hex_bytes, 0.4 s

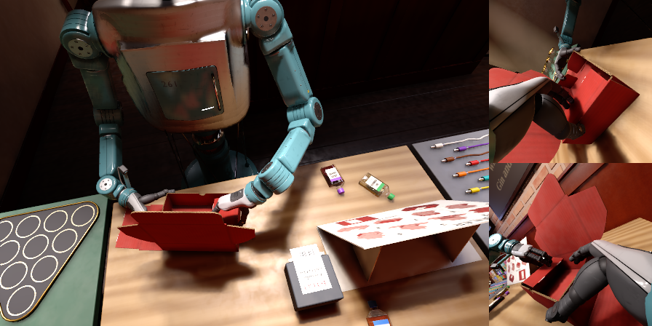R -270 736 350, 96 23 14, 18 -15 -97, 96, tips 15 -17 120, 21 97 125, 6 101 125. L -87 729 294, -15 93 -35, 99 15 -4, 47, tips 15 -16 124, 21 -81 125, 4 -77 125. Base. Camera 808, -5 82 57, 100 6 0

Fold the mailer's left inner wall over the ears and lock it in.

8008008008008008000008008008008018467E87F88327F485784C8D64EA7B392AD057FF78B7EA7FD85E7F880184C7F8800800800
